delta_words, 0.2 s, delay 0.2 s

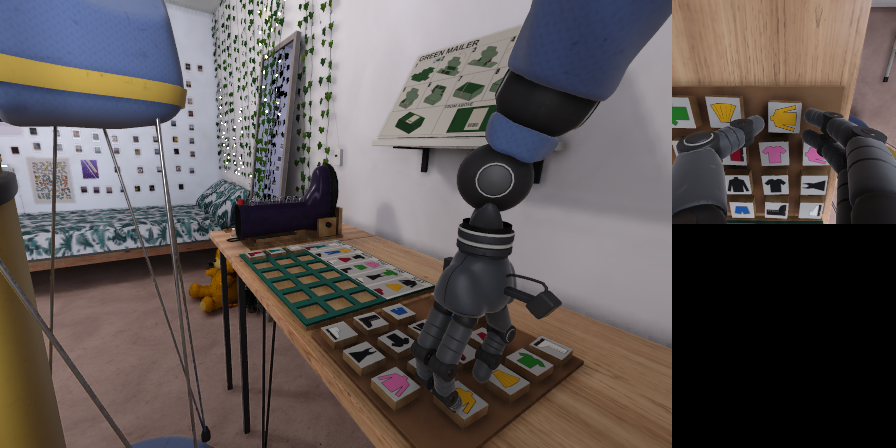R 180 287 350, 1 100 0, -88 1 -48, 51, tips 0 -38 176, 15 36 178, -15 36 178. Camera 1083, 1 23 97, 100 -4 0

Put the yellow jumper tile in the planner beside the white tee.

R down 2 near 1 ccw 2t500500500i500500500m500500500
